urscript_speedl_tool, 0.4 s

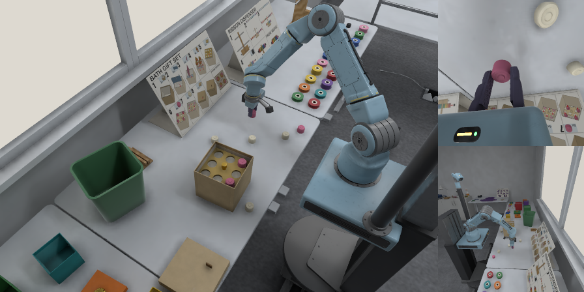R 143 1007 1045, 0 100 1, -54 0 -84, 30. Base. Camera 1093, 0 76 65, 100 -1 0

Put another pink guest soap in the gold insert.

speedl(in_tool([0.012, 0.196, -0.103, 0.01, -0.01, 0.37]), a=5)
rq_move(255)
set_base([0.000, 0.000, 0.000])
